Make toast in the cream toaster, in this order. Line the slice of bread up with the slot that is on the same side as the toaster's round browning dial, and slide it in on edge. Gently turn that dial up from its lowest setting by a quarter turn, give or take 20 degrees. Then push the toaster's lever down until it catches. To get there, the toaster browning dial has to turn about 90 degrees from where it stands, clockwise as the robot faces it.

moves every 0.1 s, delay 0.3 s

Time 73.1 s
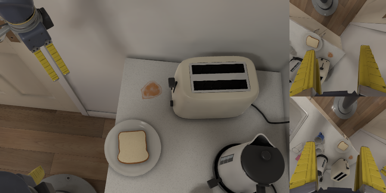C570 R454641244500600500444500583110e507611182 L436659336500600500444500583110e365619381

hold
L503505495501497501500
L508512488502493502500
L513520480503489503500
L516526476504485503500
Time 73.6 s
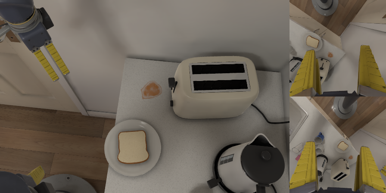C570 R454641244500600500444500583110e507611182 L436659336500600500444500583110e365619381

L519530472504483504500
L521532470505482505500
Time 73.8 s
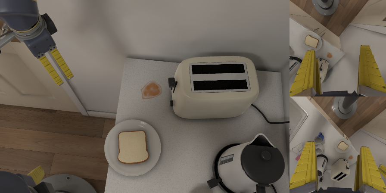C570 R454641244500600500444500583110e507611182 L438662333498600502439498579110e368620381

L521532468505481505500
L520532468505481504500
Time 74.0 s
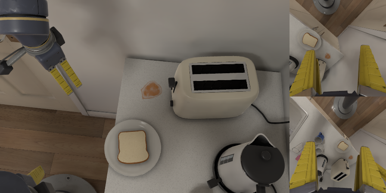C570 R454641244500600500444500583110e507611182 L442668328495600504430494571110e375621379

L520532468504481504500e545523480
L520533469504482504500e544525478
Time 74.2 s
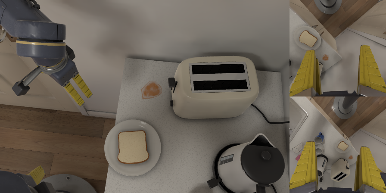C570 R454641244500600500444500583110e507611182 L446675322491599507422488561110e385624376

L520533469505482504500e542526476
L520532469505481504500
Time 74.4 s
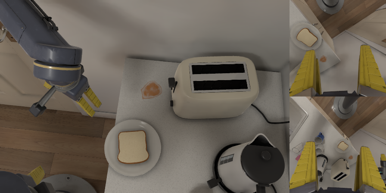C570 R454641244500600500444500583110e507611182 L450681315486599509415484549110e395627372

L519529471503481504500
L518525474502482504500
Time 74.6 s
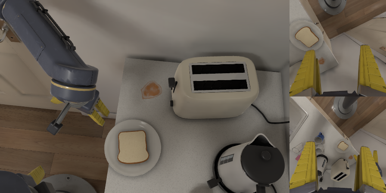C570 R454641244500600500444500583110e507611182 L454688308482598510409479537110e404632367

L515520478500482504500
L513516481498481504500
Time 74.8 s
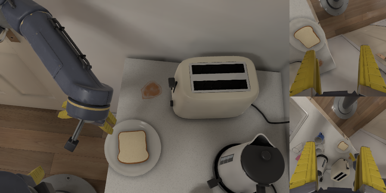C570 R454641244500600500444500583110e507611182 L458695302477597511406475523110e413637361

L511512485496481503500
L510509487495481503500
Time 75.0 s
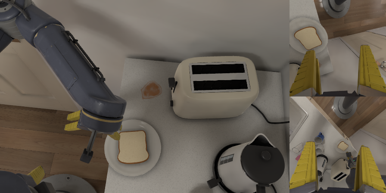C570 R454641244500600500444500583110e507611182 L462700297473596509405472510110e419642357

L510508487495481503500e504529497
L511509487495481504500
